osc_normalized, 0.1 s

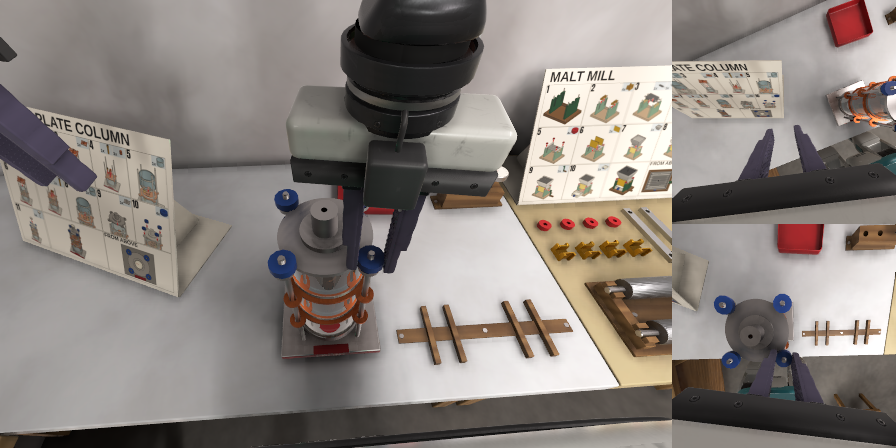R 303 -54 272, 0 0 -100, -18 -98 0, 27. L 403 278 318, 13 -4 -99, -25 -97 0, 37. Base. Head -4 51. Camera 146 -5 523, 63 -4 -78, -7 -100 0

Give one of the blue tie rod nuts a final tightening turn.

[0.000, 0.000, 0.000, 0.000, 0.000, 0.000, 0.42, 0.000, 0.000, 0.000, 0.000, 0.000, 0.000, 0.42, 0.000, 0.000, 0.000, 0.000, 0.000]
